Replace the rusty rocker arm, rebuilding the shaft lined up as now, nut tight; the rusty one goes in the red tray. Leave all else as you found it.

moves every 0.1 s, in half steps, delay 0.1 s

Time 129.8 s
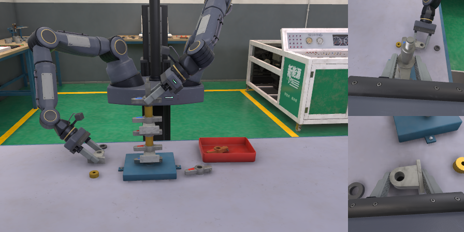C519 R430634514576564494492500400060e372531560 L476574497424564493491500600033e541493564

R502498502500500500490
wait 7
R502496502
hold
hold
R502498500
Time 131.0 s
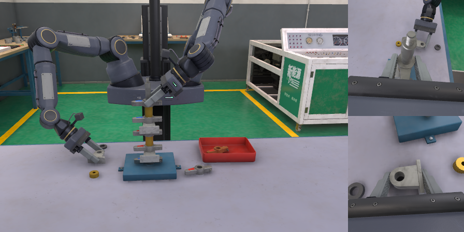C519 R431634514577564494492500400060e372531560 L476575497423564493491500600033e541494564

hold
R502496502 L502500502500500500529
R500484502
R502470502
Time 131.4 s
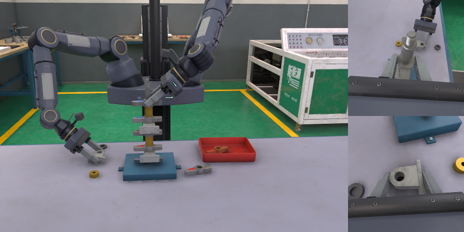C519 R431634514577564494492500400060e372531560 L476575497423564493491500600033e541494564

R504444500
R508418497500498500500
R513398491500496500500
R521394486500496500500 L502498504
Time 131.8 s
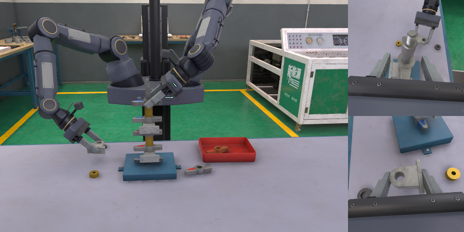C519 R431621514577564495493500400060e373523562 L476575497424564493491500600062e541494563

R527390482500496500500 L512496503
R528390480500494500500 L526490504
R529392482500494500500 L551484506
R527392482500494500500 L571482508
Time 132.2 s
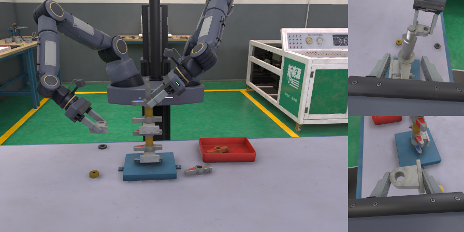C519 R437599510576564498496500400060e379507565 L480574497424564493491500600062e543494564

R527394482 L583496507
R526392480500496498500 L585516503500498500500
R528390480500494498500 L578546497500494500500
R528390480500494500500 L566572492500492500500
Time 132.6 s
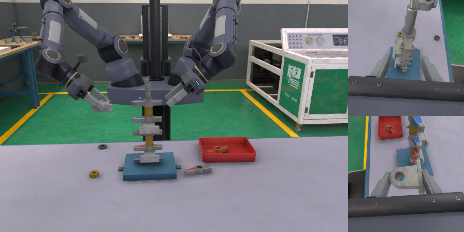C519 R442577505577564500499501400060e386496569 L496575498424564492490500599062e550493567

R535396481500494500500 L555586489500492500500
R543398480498494500500e522482504 L553592487500492500500
R558412479498494498500e525490492 L551590490500490500500
R575426480500494498500e535496481 L549590490500490500500
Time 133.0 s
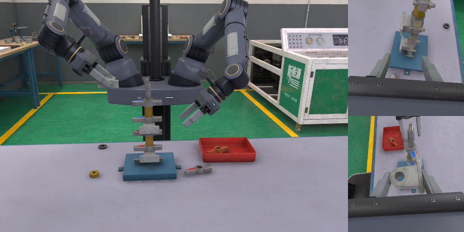C519 R449557501576565503504500400060e391490571 L508593495424564488484499599062e556502562

R593446480500494498500 L551592490500490500500
R601468481500494500500 L549592488498492498500
R599488484500496500500 L545584490498492498500
R591498488500496500500 L541574490500492500500
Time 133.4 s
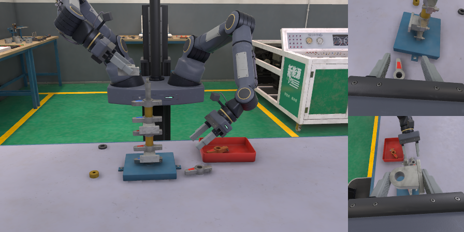C519 R468547496576564507508501400060e400490566 L518612493425564483478500598062e562515557

R566504492 L530552493500494500500
R540502497498498498500 L518532496
R516500501 L506512499
R504498502 L502502502
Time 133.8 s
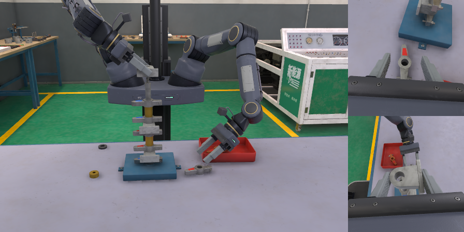C519 R481548495576564508510500401060e407492561 L524622491426564481475500597062e565526555

L500498502
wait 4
R496500502 L496498500
hold
hold
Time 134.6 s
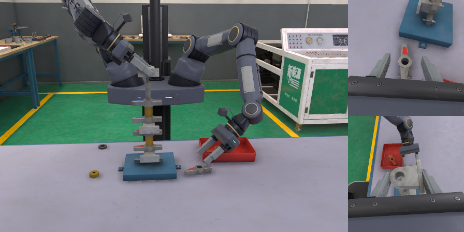C519 R481548495576564508510500401060e407492561 L524622491426564481475500597062e565526555

hold
R499508506 L496508500
R499520506500502500500 L490520501
R498530504 L486538499
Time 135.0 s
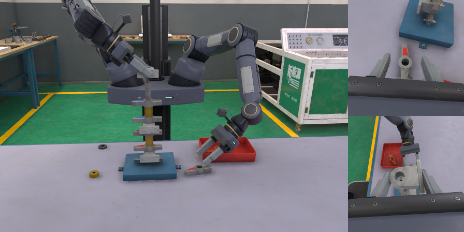C519 R480550495576564508510500401060e407492561 L523624491426564481475500597062e565527555

R498534504 L484548497
R498540502 L488546499
R498544502 L492532501500500500460
R498554504 L498514500500500500460
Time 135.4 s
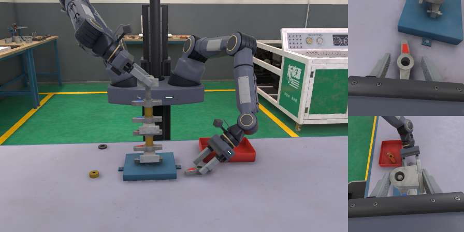C519 R480558495576564507509500400060e406494560 L520633490426564481475500597062e564534553

R500556504 L498504502500500500460
R498548504
R498530504
R498512504 L500498502500500500460
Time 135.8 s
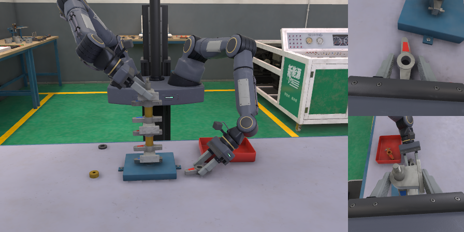C519 R480568495577564507509500400060e406498557 L520634490426564481475500597040e563536552

L500498502500500500466
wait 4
R498498504500500500521 L498488502
L498478502
L498458500
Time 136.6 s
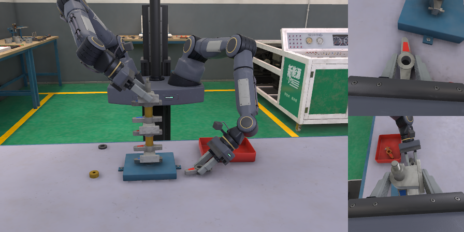C519 R480569495576564507509500400060e405499556 L520634490426564481475500597033e563536552

L498440502
L496420504
R498498500 L491410507500502500500
R488496499 L487404507500504500500
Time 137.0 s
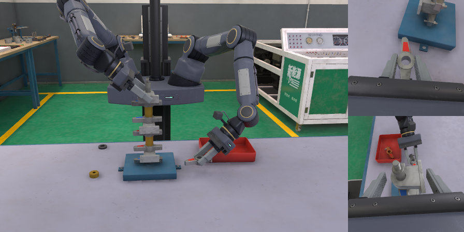C519 R480569495576564507509500400081e405499556 L520623491426564481475500597033e563526554

R474492498 L485404507500506500500
R448484498 L485406507
R426480500500500500474 L485406509500504500500
R414492507 L485406509500504500500
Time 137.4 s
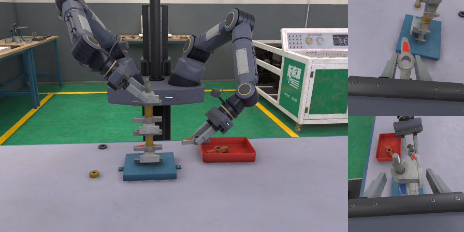C519 R475568495576564507509500400081e403498557 L517604492426564483477500597033e561512559

R417510521500502500500 L485406507500504502500
R427538540500504500500 L485406507500504502500
R438558553500506500500 L485406509500506500500
R447572563500506500500e452506524 L487404509
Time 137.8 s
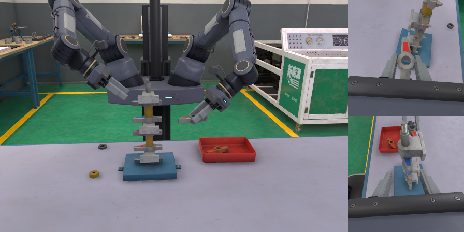C519 R459570498577564506508500400055e395496563 L514585493425564485480499598033e558500565

R453572564500506500500e454510522 L485408507498504500500
R451574566500506502500e456512522 L481406508498504502500
R453572564500506502500 L475410508500506502500
R453572562500506500500 L463416509
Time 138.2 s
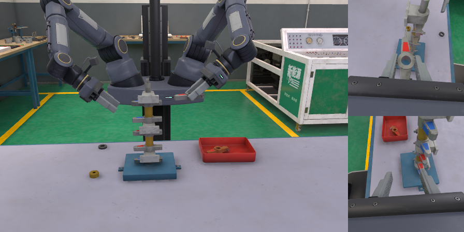C519 R448585511577564502503500400055e385498568 L511566494425564487483500599033e555491571

R451576564500508500500 L451424508500504500500
R451574564500506500500 L435438510500506500500
R453574564500506500500 L424454508500506500500
R453574564500506500500 L414470507500506500500
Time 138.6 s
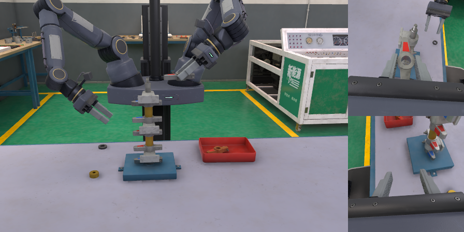C519 R438600524577564498498500400055e376502572 L501551496424564490487500599033e551485575

R455570562500506502500 L414486505498504500500
R457568560502506502500 L420496505498504502500
R462560553500506500500 L432504506
R471544541500504500500 L454504504500502500500
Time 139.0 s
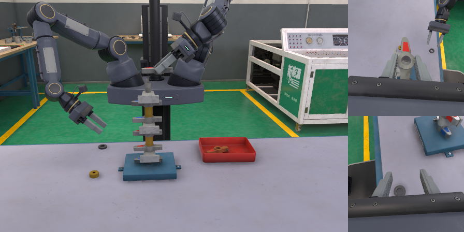C519 R429615536577564495493500400055e367510575 L483547497424564492490500600033e544484574

R484526525 L472500504
R493512513 L490498503
hold
L502498502
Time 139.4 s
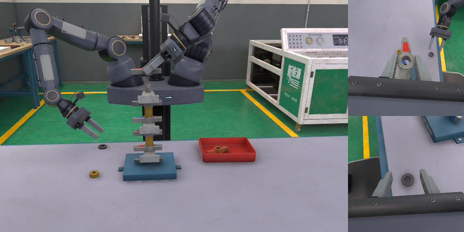C519 R425622542577564494492500400055e363515578 L476548497424565493491500600033e541484573

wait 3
L504498502
R504498500
L504498504
hold
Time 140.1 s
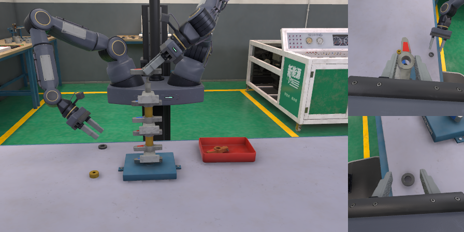C519 R425622542577564494492500400055e363515578 L476548497424564493491500600033e541484573

hold
hold
R506508501 L502510502
R510522501 L500524502
R514540501 L500534502
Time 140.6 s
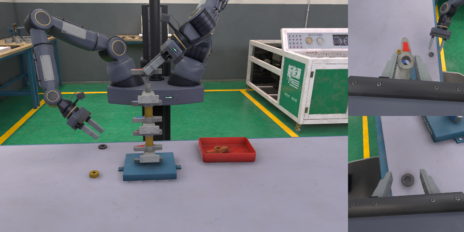C519 R425623542577564494492500400055e363516577 L476549497424564493491500600033e541484573

R516550499 L500534502
R512546499 L502538502
R508534501500502500460 L502542502
R504516502500502502460 L502536504
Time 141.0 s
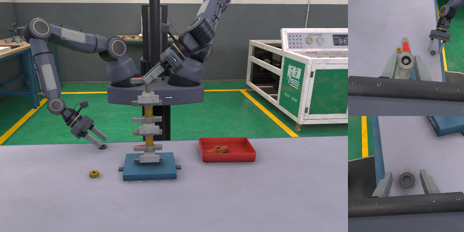C519 R428633541577564494492500400055e362526573 L476558497424564493491500600033e541488569

R502506502500500502460 L502526504
L502512502
hold
R502498502500500500460
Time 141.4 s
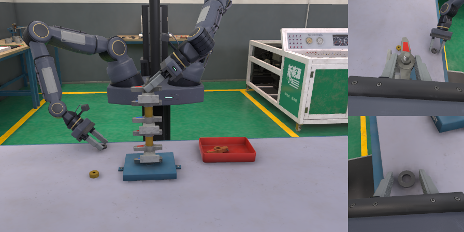C519 R428634542576564494491501400044e362526573 L476563497424564493491500600033e542489568

R502498502500500500490
R502498502500500500490
R500498502500500500490
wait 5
R502486502 L502500502500502500529
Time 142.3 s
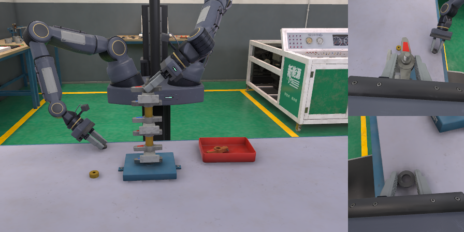C519 R428634542576564494491501400035e362526573 L476563497424564493491500600033e542489568

R502470500
R504446496
R507426491
R516410481498498500500
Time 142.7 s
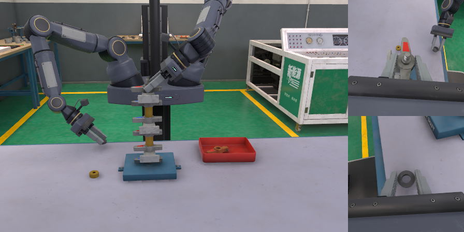C519 R428627541576565494491501400035e363521574 L476563497424564494492500600042e542489568

R524400470498496498500e533426511 L502498504
R527400462500494498500e537430509 L510494503
R527402462 L524492504
R529402459500496500500 L547484504
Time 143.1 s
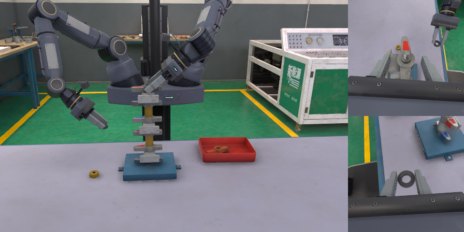C519 R433608534577564496494500400035e370506576 L477563497424564494492500600062e542489568

R529402459500496500500 L565480509
R529402459500494500500 L583476509
R527404462 L591474510
R529402459498496500500 L597472510
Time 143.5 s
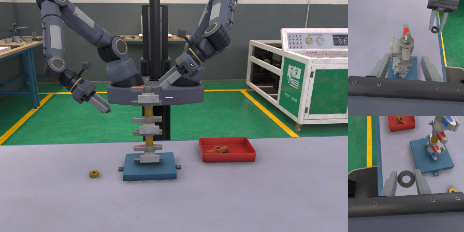C519 R438588526576564498497501400035e378494578 L491559498424564494492500600062e547487571

R529404461498496498500 L595474510
R529404459500494498500 L589478511
R529404459 L577482510500500500500
R537408457500496500500 L553486508
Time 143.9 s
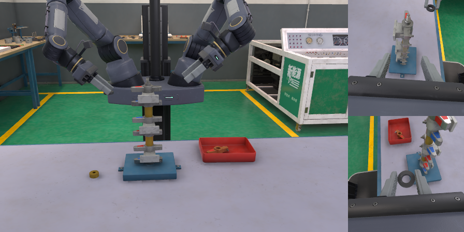C519 R444568517577564501501501400035e385487581 L510554500424564494492500600062e555486576

R547414458500496500500 L533490505
R562426455500494500500 L514496503
R575442456500494500500 L504498502
R589460456498494498500e534518451
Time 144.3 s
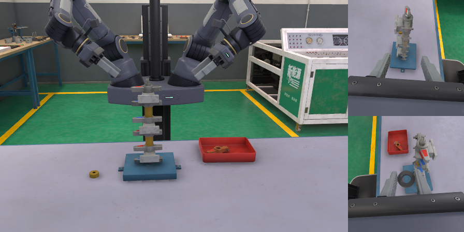C519 R454552508576565504504501400035e391484578 L516553501424564494492500600062e557486577

R593476462498496498500e536522449
R592492468500496498500
R584502475 L500498502
R559506483498498500500
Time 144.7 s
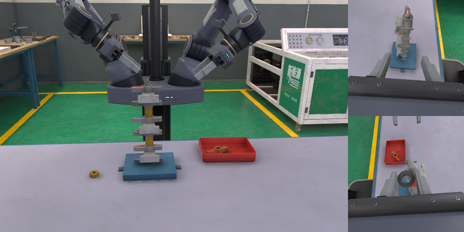C519 R473548500576564507508501400035e399488568 L516553501424564494492500600062e557486577

R537502491
R516500497
hold
hold
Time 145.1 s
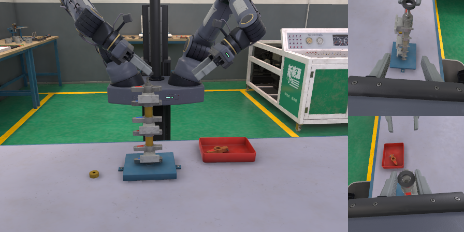C519 R480549498576564507509500400035e404491563 L516553501424564494492500600062e557486577

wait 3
L498498502
L496500502
R498498502
hold
hold
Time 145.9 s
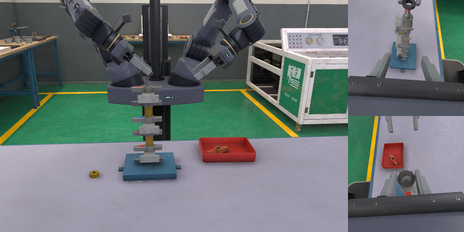C519 R480549498576564507509500400035e404491563 L516553501424564494492500600062e557486577

hold
R500510504
R501522506
R500532504 L500498502
R500532502
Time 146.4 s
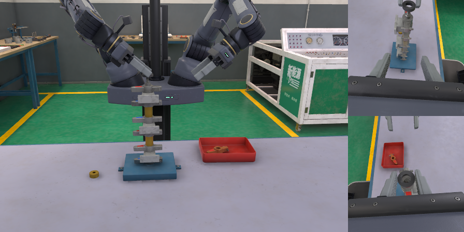C519 R480551498576564507509500400035e404491563 L516553501424564494492500600062e557486577

R500530502
R498524502
R498512504
hold
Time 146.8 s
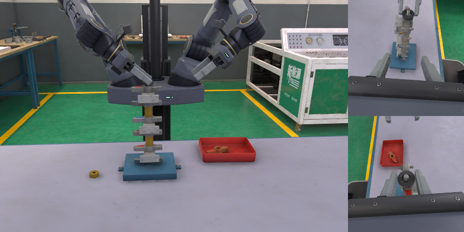C519 R480557498576564507509500400035e404493561 L516553500424564494492500600062e557486577

hold
R500500502500500500520
hold
hold
hold
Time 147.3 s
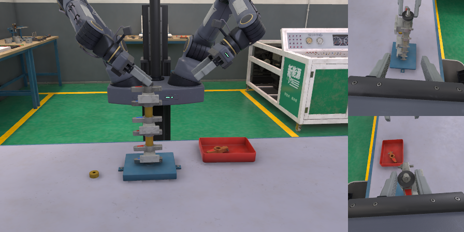C519 R480558498577564506508500400042e403493561 L516553501424564494492500600062e557486577

hold
hold
R492496503
R480492502
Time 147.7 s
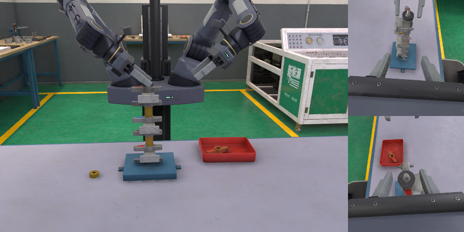C519 R480558498576564507508500400055e404493561 L516553501424564494492500600062e557486577

R458486498
R433480496500498500500
R419482495500494502495
R423492496498488504500
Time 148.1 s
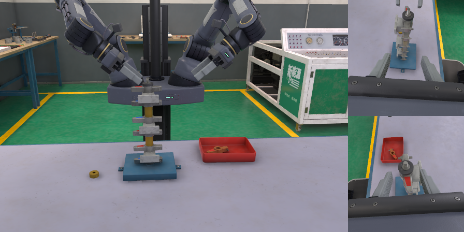C519 R470555497576564507509500400055e400493563 L516553501424564494492500600062e557486577

R442508497497482508500
R462526499495474512500
R474538500493466515500
R480542500493464515500
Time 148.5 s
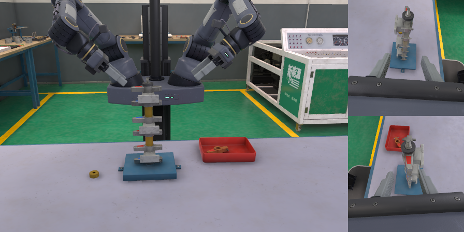C519 R459558496570569516524498403050e399496561 L516553501424564494492500600062e557486577

R482542502493464515500
R482544502493462515500
R480542500493464515500
R480542500493464515500
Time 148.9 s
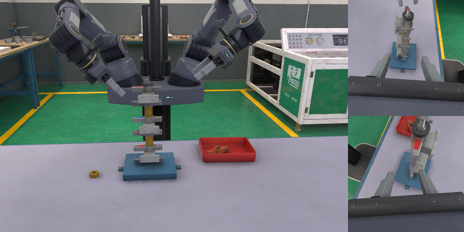C519 R455567496557577530549498413050e404503554 L516553501424564494492500600062e557486577

R480542500491464515500
R480542498489464513500
R480542496485466513500
R480540496483468513500
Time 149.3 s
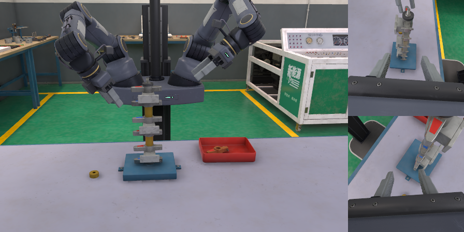C519 R450577495538585537571498430050e410510548 L516553500424564494492500600062e557486577

R482538496479468514500
R483536493479468512500
R481536494477470510500e500498502
R481538492475470510500e496494504
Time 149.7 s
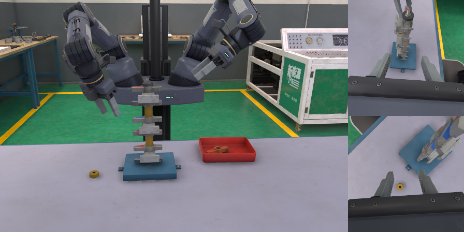C519 R447584493525592532584496446050e412509548 L516553501424564494492500600062e557486577

R481536492475470510500
R483534491477470510500
R483534493477470512500
R485534491475470512500
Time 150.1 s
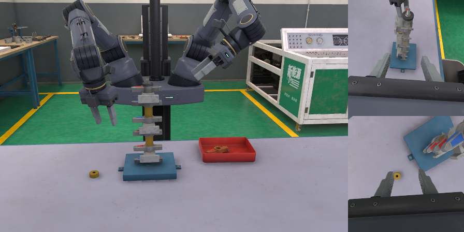C519 R443592491512597520594495466050e412507549 L516553501424564494492500600062e557486577

R485534491477470510500
R483536491479470508500
R481538492482466505500
R483540491486464505500
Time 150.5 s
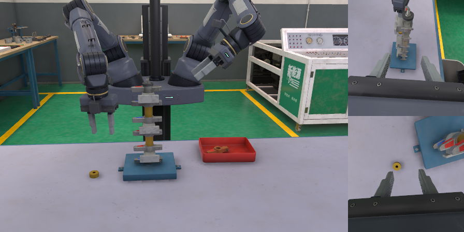C519 R440600489503600506599498489050e412505551 L516553501424564494492500600062e557486577

R483542493490462503500
R485542493494462502500
R483544493498462500500
R486544495500462500500
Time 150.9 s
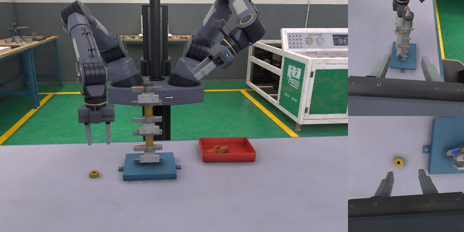C519 R437609487500600500599500516050e410508549 L516553501424564494492500600062e557486577

R482544496500460500500
R484542495498460500500
R484542495500462500500
R486538495500464500500
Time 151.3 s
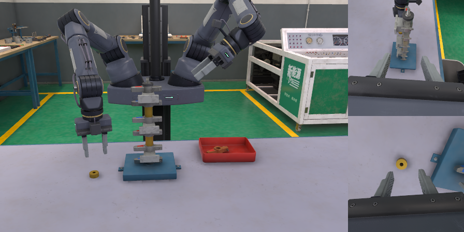C519 R433618486500600500590500543050e408515546 L516553500424564494492500600062e557486577

R490532497500470500500
R492520499498480500500
R496510498498490500500
R498502500
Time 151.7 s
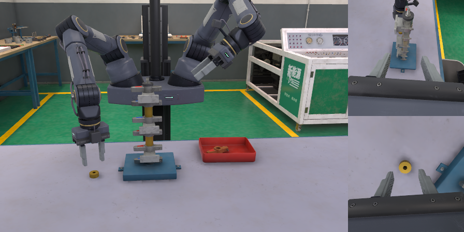C519 R431624485500600500581500559050e406521545 L516553500424564494492500600062e557486577

R498500502500500500500
hold
R500498502
R500504502
R500514502e496520494
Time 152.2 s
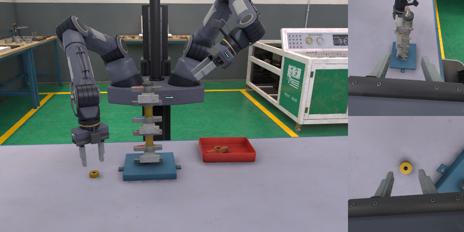C519 R431624485500600500580500560050e406521545 L516553501424564494492500600062e557486577

R498530502e495530492
R498546500e505538488
R500548500e509538487
R500538500
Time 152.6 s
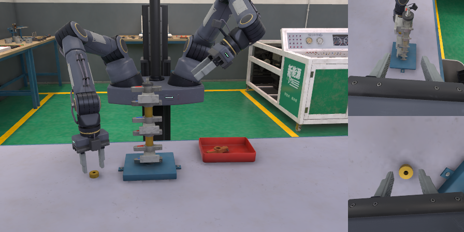C519 R431632485500600500580500559050e405526543 L516553500424564494492500600062e557486577

R500522502
R500508502
hold
hold
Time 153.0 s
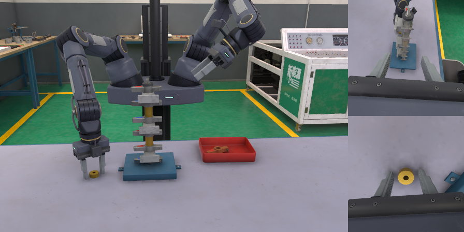C519 R431636485500600500580500559050e406530542 L516553501424564494492500600062e557486577

R500498502500500500460
R500498502500500500460
R500498500500500500460
hold
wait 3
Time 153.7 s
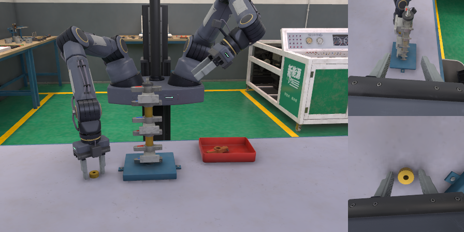C519 R431636485500600500580500559050e406530542 L516553500424564494492500600062e557486577

hold
R498498502500500500461
hold
hold
hold
